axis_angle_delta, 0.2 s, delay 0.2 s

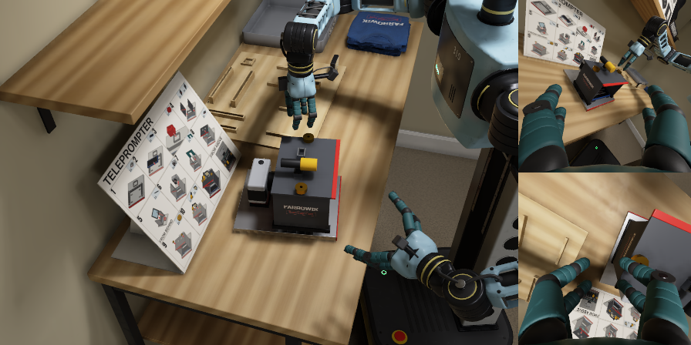R 427 -106 181, 1 2 -100, -16 99 2, 38, tips 18 -27 131, 19 27 131, -19 27 131, -19 -27 131. L 314 292 214, 48 -85 -20, -68 -51 53, 112, tips 19 66 131, 19 -66 131, -19 -66 131, -19 66 131. Base. Camera 521 958 1024, 1 -72 -69, -100 3 -5

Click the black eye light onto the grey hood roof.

right position: -1.3 -10.5 -2.8; rotation: -0.03 0.04 1.00 12.8; gripper: 3.8; thumb: 0.0 0.0 0.0; index: 0.0 0.0 0.0; ring: 0.0 0.0 0.0
left position: 0.0 0.0 0.0; index: 0.0 0.0 0.0; ring: 0.0 -0.1 0.0
base: 0.0 0.0 0.0
